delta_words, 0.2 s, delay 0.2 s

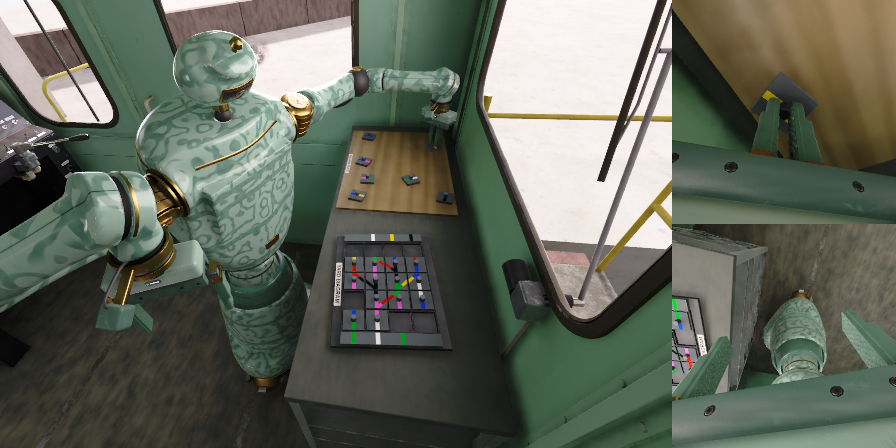R -247 412 250, 0 100 1, -96 1 -28, 110. L 330 586 1026, 2 100 0, -64 1 77, 11. Base. Camera 662, -3 69 72, 100 5 0

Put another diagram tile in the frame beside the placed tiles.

R right 0 L left 59 up 2 near 89 cw 3 tipleft 1 close 11 B500500500
